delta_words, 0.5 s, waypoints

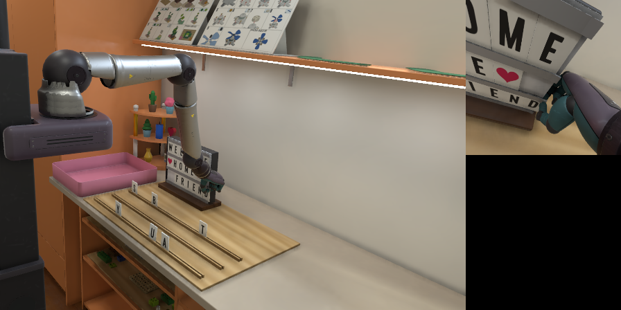R -44 614 1525, -9 96 28, 82 -9 57, 0, tips 18 38 106, 19 51 108, 7 45 63, -10 43 56, -22 42 51. Base. Camera 696, 2 28 96, 100 -8 0

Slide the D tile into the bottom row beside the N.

R right 0 open 9t500490501i499512499m500499505r500498504l501499503 B500500500
